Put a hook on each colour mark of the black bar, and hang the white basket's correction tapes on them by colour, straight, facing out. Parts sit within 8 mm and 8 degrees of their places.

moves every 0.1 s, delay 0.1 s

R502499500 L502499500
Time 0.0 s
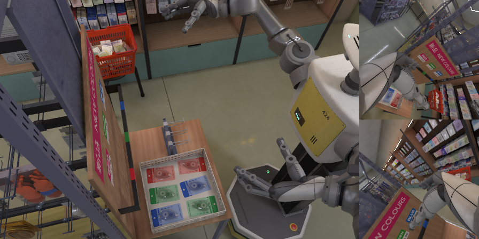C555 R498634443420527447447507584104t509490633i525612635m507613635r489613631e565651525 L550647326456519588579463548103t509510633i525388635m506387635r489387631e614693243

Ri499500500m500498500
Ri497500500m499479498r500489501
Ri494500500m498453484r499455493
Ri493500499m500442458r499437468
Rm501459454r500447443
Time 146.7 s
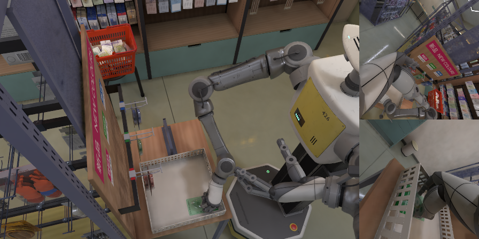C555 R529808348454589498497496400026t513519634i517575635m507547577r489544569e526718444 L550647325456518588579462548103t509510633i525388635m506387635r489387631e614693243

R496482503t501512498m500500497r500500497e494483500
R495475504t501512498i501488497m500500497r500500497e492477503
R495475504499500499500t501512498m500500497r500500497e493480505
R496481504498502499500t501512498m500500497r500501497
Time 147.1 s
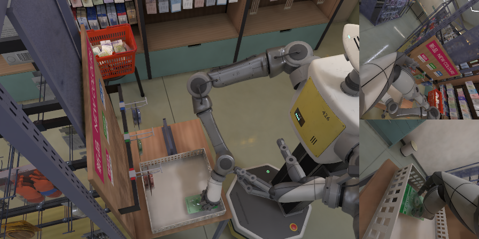C555 R527800349454589498497496400025t513519634i517575635m507547573r489544565e523709446 L550647325456518588579462548103t509510633i525388635m506387635r489387631e614693243

R496487503495504497500t501513498m500500497r500501497
R494489504491505495500t501513498m500500497r500501497
R492490505488506493500t501513498m500501497
R489489506486507491500t501513498r500501498
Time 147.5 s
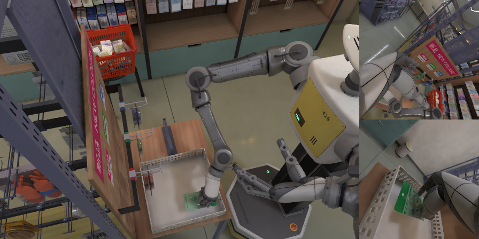C555 R525795350459591492491487401025t513519634i517574635m507547570r489545561e524712455 L550647325456518588579462548103t509510633i525388635m506387635r489387631e614693243

R488490507484507491500t501513498r500502499
R488491507484508492500e516526535
R489491507484509493500e518527531
R490490507484509493500
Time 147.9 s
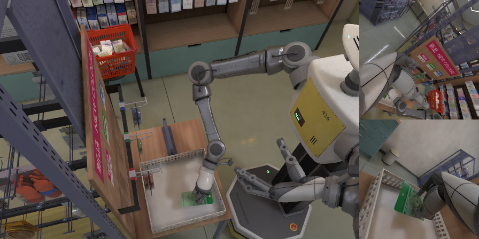C555 R520791351469592475477468408026t513519634i517574635m507548568r489547560e530722469 L550647325456519588579462548103t509510633i525388635m506387635r489387631e614693243

R491491507484510494500
R491491507485511495500
R491490507485512495500
R492490507485512495500
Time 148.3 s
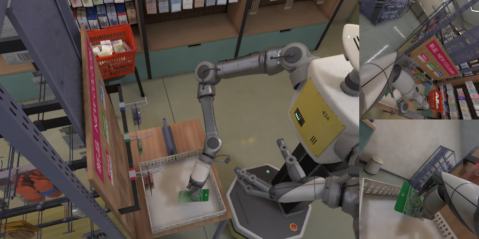C555 R516787353473587460460452422026t513519634i517574635m507548568r489547560e541735479 L550647325456518588579462548103t509510633i525388635m506387635r489387631e614693243

R493490508485512496500
R493489507486513496500e528529507
R494489507486514496500e526526503
R494489507487514496500
